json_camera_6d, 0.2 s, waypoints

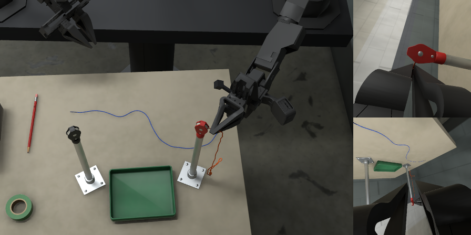R -213 -188 1197, 66 72 21, 61 -67 42, 14. L 80 25 978, -59 71 -39, -1 47 88, 1. Camera 1178, 4 -45 -89
{"right": {"position": [-0.213, -0.188, 1.197], "rotation": [-0.444, 0.156, 0.882, 0.605, -0.674, 0.424], "gripper": 0.014}, "left": {"position": [0.080, 0.025, 0.978], "rotation": [-0.809, -0.522, 0.268, -0.015, 0.475, 0.880], "gripper": 0.001}}

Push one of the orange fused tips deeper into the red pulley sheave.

{"right": {"position": [-0.213, -0.188, 1.197], "rotation": [-0.445, 0.154, 0.882, 0.605, -0.674, 0.424], "gripper": 0.014}, "left": {"position": [0.080, 0.025, 0.978], "rotation": [-0.808, -0.526, 0.266, -0.019, 0.473, 0.881], "gripper": 0.000}}
